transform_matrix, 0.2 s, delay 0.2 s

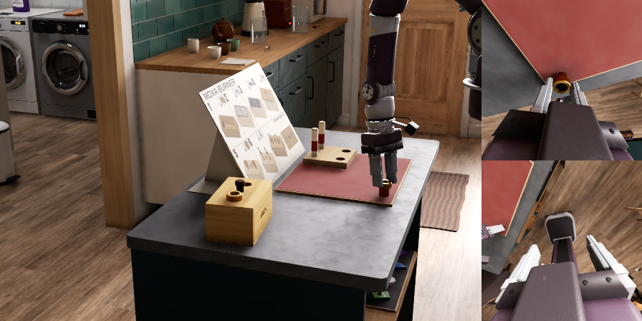R 344 -67 1139, 0 0 -100, 0 -100 0, 94. L 348 235 910, -17 -3 -98, 17 -99 0, 36. Base. Camera -934 1178 1495, 87 -38 -32, -40 -92 -1
right matrix: 1.000 0.000 -0.002 0.344 0.000 -1.000 -0.001 -0.067 -0.002 0.001 -1.000 1.139; gripper: 0.094
left matrix: 0.971 0.168 -0.171 0.348 0.165 -0.986 -0.029 0.235 -0.174 0.000 -0.985 0.910; gripper: 0.036
base: 0.000 0.000 0.000

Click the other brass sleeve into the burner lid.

right matrix: 1.000 0.000 -0.001 0.344 0.000 -1.000 0.000 -0.067 -0.001 0.000 -1.000 1.139
left matrix: 0.972 0.168 -0.166 0.349 0.165 -0.986 -0.033 0.235 -0.169 0.005 -0.986 0.910; gripper: 0.024
